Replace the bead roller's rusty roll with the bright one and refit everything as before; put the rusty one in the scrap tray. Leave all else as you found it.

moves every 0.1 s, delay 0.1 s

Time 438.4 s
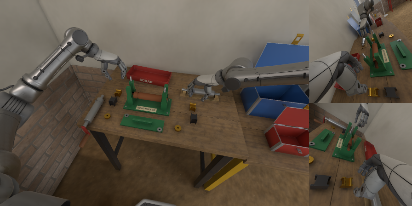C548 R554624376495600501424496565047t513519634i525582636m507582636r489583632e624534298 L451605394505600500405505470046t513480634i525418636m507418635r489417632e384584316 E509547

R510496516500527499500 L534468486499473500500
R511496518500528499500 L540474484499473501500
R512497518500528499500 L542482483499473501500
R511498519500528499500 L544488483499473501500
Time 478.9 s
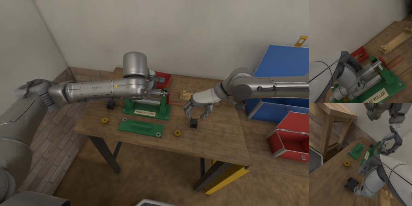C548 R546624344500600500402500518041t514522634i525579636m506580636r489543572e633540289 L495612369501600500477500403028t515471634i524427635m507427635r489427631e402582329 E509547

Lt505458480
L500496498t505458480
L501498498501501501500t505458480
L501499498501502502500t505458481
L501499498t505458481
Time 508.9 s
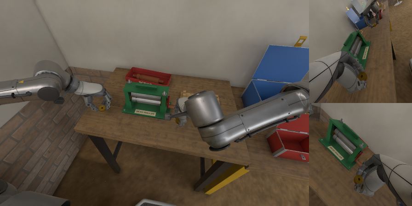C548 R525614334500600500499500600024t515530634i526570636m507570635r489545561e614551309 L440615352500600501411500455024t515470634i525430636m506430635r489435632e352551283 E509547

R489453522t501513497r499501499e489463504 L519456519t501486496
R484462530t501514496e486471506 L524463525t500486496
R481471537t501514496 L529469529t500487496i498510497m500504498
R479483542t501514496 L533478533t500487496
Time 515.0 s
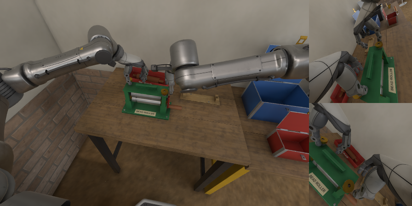C548 R516601368500600500500500600050t513514635i526580636m507581635r489543571e601538315 L478602379501600500411501455048t513483634i525419636m506419635r489419632e383567322 E509547

R496499493 L494500501t501496500
R493499494 L493499504
R491499495 L492499506
R488500496 L492499509
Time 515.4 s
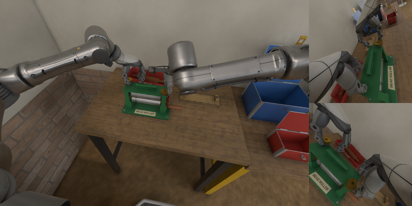C548 R514601366500600500500500600045t514520634i526580636m507581635r489543571e600539316 L475602380501600500411500454044t514479634i525419636m506419635r489419632e380566320 E509547

R486500498t500502500 L491499513
R486500501t501505500 L493500515
R487500503t501508500 L496500513t501492499
R490500503t502511500 L500499511t502490499
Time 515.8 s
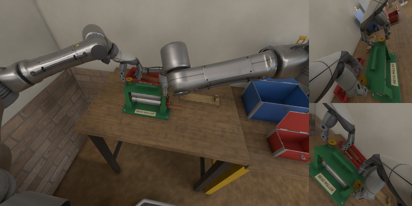C548 R509601366500600500499500600052t512512634i526580636m507581635r489543571e596539318 L472602384501600500411500454050t513486634i525419636m506419635r489419632e381566321 E509547

R493500504t502514500 L502499509t502489499
R495499505t502515499 L504499507t502490499
R497499506t502515499 L505498506t502490499
R500499507t502514498 L507498504t502491499
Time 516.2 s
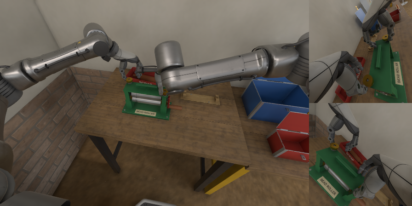C548 R505601367500600500500500600048t513516635i526580636m507581635r489543571e593540319 L472602388501600500411500454046t513482634i525419636m506419635r489419632e383566322 E509547

R502499507 L509499502t501492499
R505499507e499498500 L510499500
R506499506t500501500 L511499497t501494500
R508498505t499496501 L511498494t501496500
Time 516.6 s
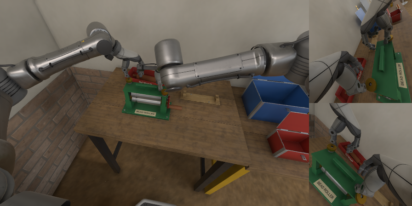C548 R505602370500600500500500600035t515530633i526580636m507581635r489543571e592539319 L475602389500600500411500455041t514476634i525419636m506419635r489419632e385566323 E509547

R509499503t499492501 L511499492
R510499501t499492501 L511499489t500501500
R512499500t498491501 L509499487t499505501
R513499498t498489501 L507500486t499508501
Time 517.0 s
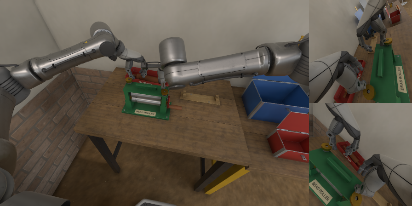C548 R509601372500600500500500600036t515528633i526580636m507581635r489543571e594539318 L478602387500600500411500455034t515469633i525419636m506419635r489419632e386567324 E509547

R514500496t498488501 L505501485t498510501
R513501494t498487501 L502501485t498512501
R511501492t498487501 L500500486t498512501
R508500491t498489500 L498500488t498512501
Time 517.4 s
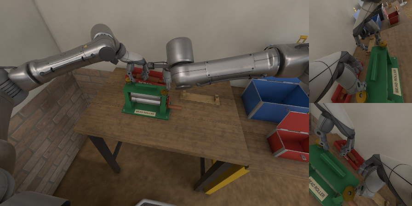C548 R514601372500600500500500600042t514522634i526580636m507581635r489543571e598539316 L480602382500600500411500455038t515474633i525419636m506419635r489419632e385567323 E509547

R506500491 L496500490t498510501
R503500492t500501500 L495500493
R501500492t501506500 L495499495t500498500
R499499493t501507500 L495499498t501495500
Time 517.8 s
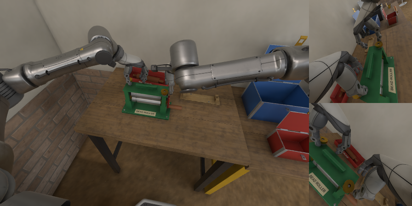C548 R516601369500600500500500600049t513515634i526580636m507581635r489543571e601539315 L478602379501600500411501455049t513485634i525419636m506419635r489419632e383567322 E509547

R496499493 L494499501
R493499494 L493499504
R491499495e491498504 L492499506
R488499496 L491499509
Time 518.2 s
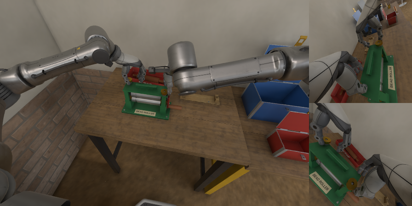C548 R514601366500600500500500600045t513520634i526580636m507581635r489543571e600540316 L475602380501600500411500454045t513480634i525419636m506419635r489419632e381567320 E509547

R487500498 L492500512t501497499
R490500500t501505500 L494500513t501493499
Rt501508499 L497499512t502491499
Rt502511499 L500499507t502489499
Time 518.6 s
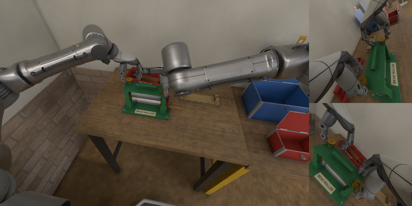C548 R510602365500600500499500600051t512513635i526580636m507581635r489543571e597539318 L472602384501600500411500454050t513486634i525419636m506419635r489419632e381566321 E509547

Rt502513499 Lt502489499
Rt503515499 Lt502488499
Rt503516499 Lt502487499
Rt503517498 Lt502487499
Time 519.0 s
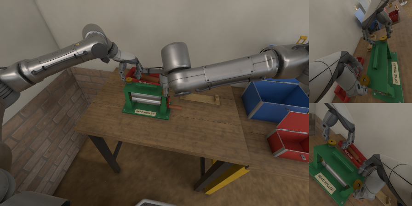C548 R510602365500600500499500600051t512514634i526580636m507581635r489543571e597539318 L472602386500600500411500454048t513484634i525419636m506419635r489419632e381566321 E509547

R497499502t503518498 L503499503t502486499
R493499503t503519498 L503499507
R491499505t503520498 L504499508t503486498e507498506
R492499506t504521497 L506499507t502486498e507498506
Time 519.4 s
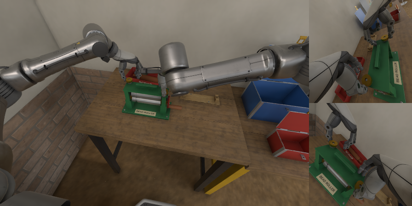C548 R507602366500600500499500600050t513515634i526580636m507581635r489543571e595539319 L471602388500600500411500455045t513481634i525419636m506419635r489419632e382566322 E509547

R496499507t504522497 L508499504
R499498508 L510498502
R501498507 L511498500t501494499
R502499506t500502499 L512498497t501497499
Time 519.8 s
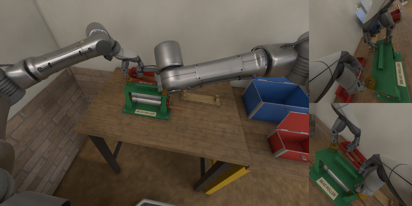C548 R505602368500600500500500600029t516535632i526580636m507581635r489543571e592540319 L474603389500600500411500455036t515472633i525419636m506419635r489419632e384566323 E509547

R503499505500500500500t498489502 L511498494t500500499
R504498505t497485502 L510498492t500502500
R506498505t498487502 L509499491t499506501
R509499503t498491501 L508500489t498508502
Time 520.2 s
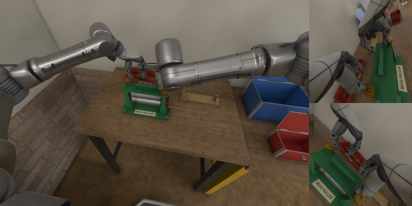C548 R506602371500600499500501600037t515527633i526580636m507581635r489543571e592540319 L477602388501600500411501455033t516469632i525419636m506419635r489419632e386566324 E509547

R512500501t499492501 L507500486t498510502
R513500500t498491501 L506500485t498513502
R514501498t498489501 L503501485t497514502
R514501496t498488501e512499495 L500501486t497515502
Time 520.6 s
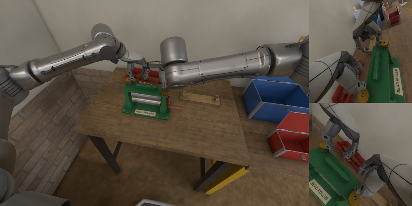C548 R510601373500600500500500600037t515527633i526580636m507581635r489543571e594540318 L480602383500600500411500455036t515472633i525419636m506419635r489419632e386567324 E509547

R513501493t498487501 L498501487t498514501
R511501492t498487501 L496500489t498512501
R508501491t498488501 L494499492
R506500491 L494499495t500503500
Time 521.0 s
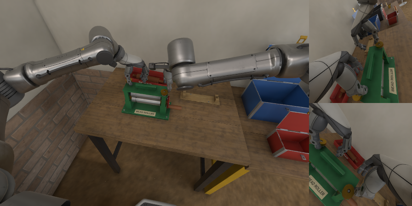C548 R515602371500600500500500600046t513519634i526580636m507581635r489543571e599539316 L479603379500600500411500454050t513486635i525419636m506419635r489419632e383567322 E509547

R504499491t499497501 L494499498t501495499
R502499492t501506500 L494499501t501493499
R499500493t501508500 L493499504
R496500493t501507499 L493499506t501497500
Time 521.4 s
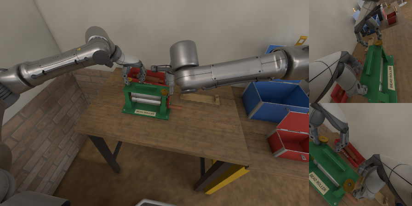C548 R516602368500600500500500600049t513516635i526580636m507581635r489543571e601539315 L476603379501600500411500455046t513482634i525419636m506419635r489419632e381566320 E509547

R493499494 L493499509t500498500
R490499496 L493499511t501496500
R488500497 L495500512t501493500
R487500498t501504500 L498500512t502491499
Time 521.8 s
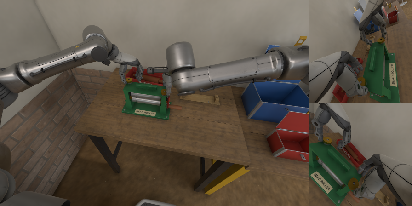C548 R513602366500600500500500600048t513516634i526580636m507581635r489543571e599540317 L472603383500600500411500454050t513486634i525419636m506419635r489419632e380566320 E509547

R487499500t501507500 L500499510t502489499
R488499501t502510500 L501499509t502488499
R491500503t502513499 L503499508t502488499
R492500504t502514499e489497504 L505499507t502489499
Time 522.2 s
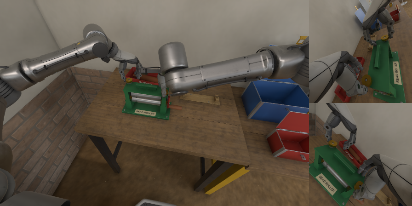C548 R507602366500600499500501600052t512513635i526580636m507581635r489543571e595540318 L472603387501600500411500454046t513482634i525419636m506419635r489419632e382566321 E509547

R495499506t503515498e492498503 L508499504t502490499
R497499506t503515498 L509499502
R500499507t503515498 L510499500
R503499507 L512498498
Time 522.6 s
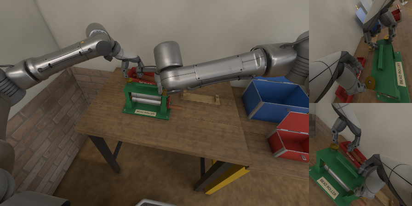C548 R505602368500600499500501600041t514523633i526580636m507581635r489543571e592539319 L474603390501600500411500455040t514476634i525419636m506419635r489419632e385566323 E509547

R505498506t501505500 L512498495t501496500
R506498506t500500501 L511498492t500498500
R507498505t499493501 L510499489t500501500
R508499503t498491501 L508500487t499505500
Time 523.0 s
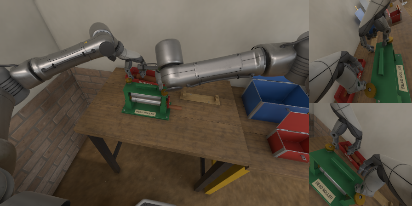C548 R506602371500600499500501600035t515530633i526580636m507581635r489543571e591539319 L477602388501600500411500455034t515470633i525419636m506419635r489419632e386566324 E509547

R510500502t498491501 L506500486t499508501
R512500500t498490501 L505500485t498511501
R514500498t498489501 L504501485t498513502
R514500496t498487501 L501501486t498514502
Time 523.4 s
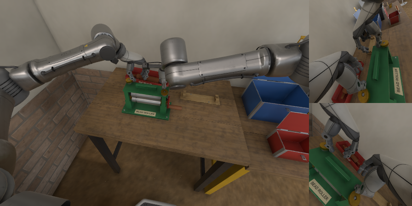C548 R510602372500600500500500600036t515528633i526580636m507581635r489543571e594540318 L480602383501600500411501455035t515471633i525419636m506419635r489419632e386567324 E509547

R513501494t498486501 L498501487t498514501
R511501492t498486501 L496500489t498512501
R508500491t498488501 L495499492
R506500491 L494499495t499503500
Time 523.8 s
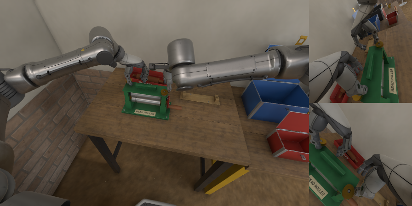C548 R515602371500600500500500600046t513519634i526580636m507581635r489543571e599540316 L479603379500600500411500454049t513485634i525419636m506419635r489419632e383567322 E509547

R504500491e504498498 L494500498t501495499
R502500492t501505500 L494499501t501493499
R499499493t501508499 L493499504
R496499493 L493499506
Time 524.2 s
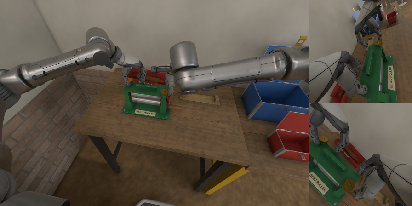C548 R516603368500600500500500600049t513515635i526580636m507581635r489543571e601539315 L476603379501600500411501455045t513481634i525419636m506419635r489419632e381567320 E509547

R493499494 L492499509
R490500496 L493499512t500497500
R488500497 L495499512t501494500
R488499498t501504500 L498499511t501491500
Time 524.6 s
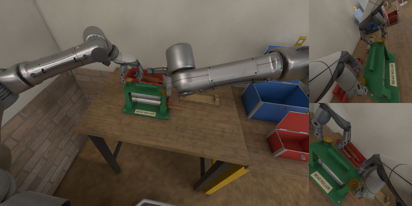C548 R513603366500600500500500600047t513518634i526580636m507581635r489543571e599540317 L473603383500600500411500454050t513486634i525419636m506419635r489419632e380567320 E509547

R492499499 L500499506t502489500
Rt502510500 L501499502t502488499
Rt502512500 Lt502488499
Rt502514500 Lt502488499
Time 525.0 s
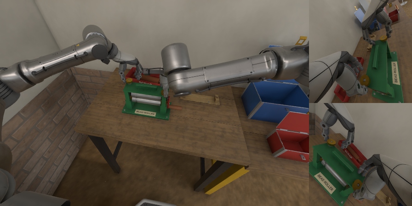C548 R510602365500600499500501600051t512513634i526580636m507581635r489543571e597540318 L471603385500600500411500454048t513484634i525419636m506419635r489419632e381566321 E509547

R500500501t503515499 Lt502487499
R497499502t503516499 L503499502
R493499503t503517498 L503499506t502486498
R491499504t503519498 L505499508t502486498
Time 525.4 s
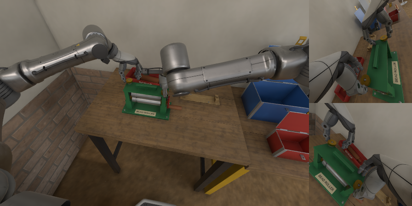C548 R509602366500600499500501600051t512514635i526580636m507581635r489543571e596540318 L471603386500600500411500455047t513482635i525419636m506419635r489419632e381566321 E509547

R492499505t504520497 L506499507t502486498
R495499506t504520497 L508499505t502487498
R498499507t503519497 L509498503
R501499507t503515497 L511498500t501494499
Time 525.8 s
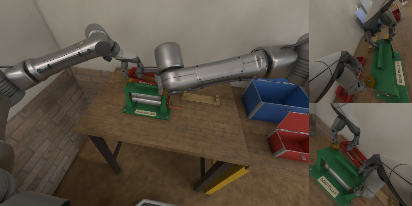C548 R505602367500600499500501600039t515526633i526580636m507581635r489543571e593540319 L473603389501600500411500455037t515473633i525419636m506419635r489419632e384567323 E509547

R502499507t501506499 L511499497t500498500
R503498506t499496501 L511499494t500501500
R504498505t498488502e502498499 L510498493t500502500
R506499505t498487502 L509499491t499505501e503498503
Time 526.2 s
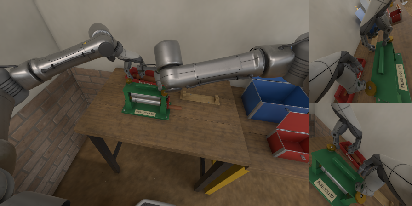C548 R505602370500600499500501600032t516533632i526580636m507581635r489543571e591540319 L476603389500600500411500455034t515470633i525419636m506419635r489419632e386567324 E509547

R508499504 L508499489t499507501e502497502
R511499502t499492501 L507499487t498509501e501501500
R513500500t499492501 L507500485t498511501
R514500498t498490501 L504500485t498513502
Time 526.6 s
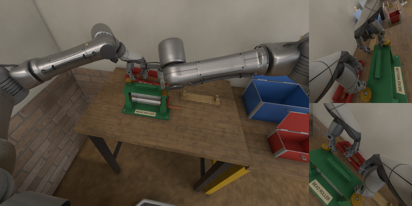C548 R508602372500600500500500600037t515527633i526580636m507581635r489543571e593539318 L480603385500600500411500455034t515470633i525419636m506419635r489419632e386566324 E509547

R514500496t498489501 L501500485t498514501
R512500494t498488501 L499500487t498513501
R511500493t498487501 L496500489t498512501
R509501492t498488501 L495500492
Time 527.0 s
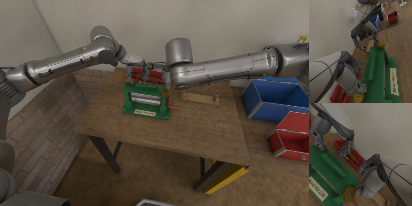C548 R513602372500600500500500600041t514523634i526580636m507581635r489543571e597539317 L480603380500600500411500455044t514479634i525419636m506419635r489419632e384567323 E509547

R507500491t498490501 L494500494
R505499491t499495501 L494499497t501496500
R502499491t501504500 L494499500t501493499
R499500492t501508499 L493499503
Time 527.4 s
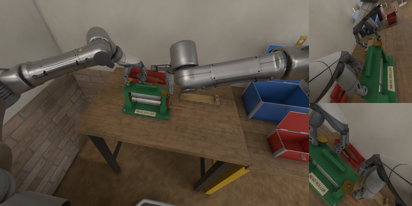C548 R516602369500600500500500600052t512512635i526580636m507581635r489543571e601539315 L477603379501600500411501455049t513484635i525419636m506419635r489419632e381566321 E509547

R496500493 L493499505
R493499494t501504500 L493499508t500498500
R491499496 L493499512
R489500497t500501500 L494499513t501495500
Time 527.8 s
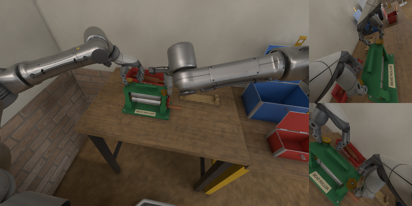C548 R514602367500600500500500600045t513519634i526580636m507581635r489543571e600540316 L474603381501600500411500454049t513484634i525419636m506419635r489419632e380566320 E509547

R487500498 L496499513t501491500
R487500500t501506499 L498499512t502489499
R488499502t502509499 L501499510t502487499
R490499503t502512499e490497504 L502498506t502488499
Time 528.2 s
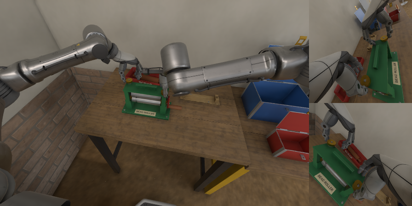C548 R509602366500600499500501600053t512512634i526580636m507581635r489543571e596540318 L471603386500600500411500454049t513484634i525419636m506419635r489419632e381566321 E509547

R492499503t503515499e489498504 Lt502488499
R494499505t503516499 Lt502488499
R496498506t503516499 Lt502488499
R499499507t503515499 L504499498
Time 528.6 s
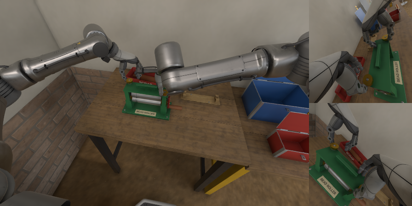C548 R505602367500600499500501600046t513518634i526580636m507581635r489543571e593539319 L472603388500600500411500455044t514480634i525419636m506419635r489419632e382565321 E509547

R502499507
R505499506
R506498506t499496500
R507498505t499492501
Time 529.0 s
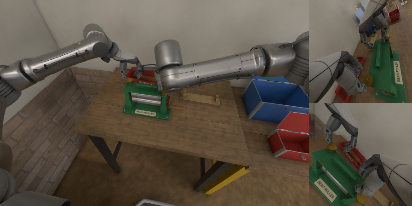C548 R505602370500600499500501600034t515531633i526580636m507581635r489543571e592540319 L472603387500600500411500455043t514479634i525419636m506419635r489419632e382565321 E509547

R509499504t499491501 L504498497500500500500t502492498
R511500503t499492501
R513500501t499492501
R514500498t498491501
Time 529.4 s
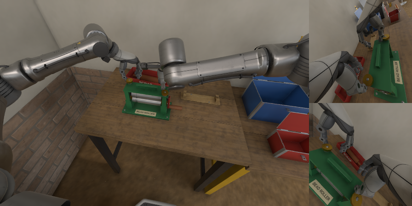C548 R509602372500600500500500600038t515527633i526580636m507581635r489543571e594540318 L472603387500600500411500455043t514478634i525419636m506419635r489419632e383565321 E509547

R515500496t498490501
R514500494t498489501
R513500492t498487501
R511500491t498487501
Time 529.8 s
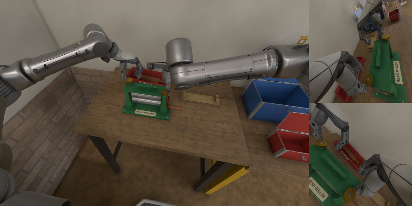C548 R514602372500600499500501600040t514524634i526580636m507581635r489543571e598540316 L472603387500600500411500455044t514479634i525419636m506419635r489419632e382565321 E509547

R508500490t498491500
R505499491t499496500e504498498 Lt501492499
R502499491t501504500e502497499
R499499492t501507500 Lt501492499
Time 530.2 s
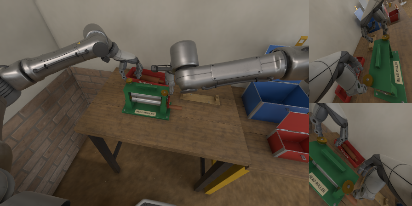C548 R516602369500600500500500600051t512514634i526580636m507581635r489543571e602540315 L471603387500600500411500455044t514479634i525419636m506419635r489419632e382565321 E509547

R497499493
R494499494
R492499494
R489499495
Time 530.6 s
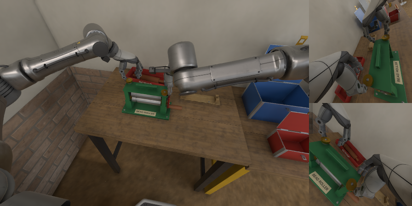C548 R514602366500600500500500600044t514520634i526580636m507581635r489543571e601539315 L471603387500600500411500455044t514479634i525419636m506419635r489419632e382565321 E509547

R485498496 L503498497
R484498497t501504499 Lt502490499
R484498499t501508499
R487498502t502512499
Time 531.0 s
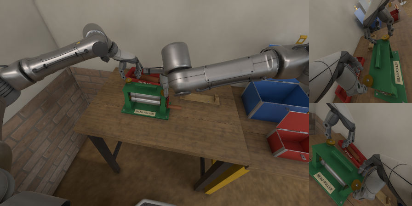C548 R509602365500600499499501600052t512512634i526580636m507581635r489543571e597539317 L471603387500600500411500455044t514480634i525419636m506419635r489419632e381565321 E509547

R491499504t502514499 Lt502491499
R496499503t503516499
Rt503515498
R502499501t503515498
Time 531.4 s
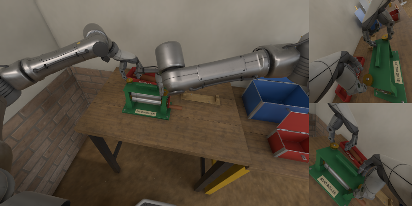C548 R506602366500600499500501600049t513516634i526580636m507581635r489543571e593540319 L472603387500600500411500455042t514478634i525419636m506419635r489419632e382565321 E509547

Rt503515498 Lt501493499
R502499501t503516498
R500499498 L500499498t501494499
R497500493t503517498 L494499499
R503500490 L494498492t501495500
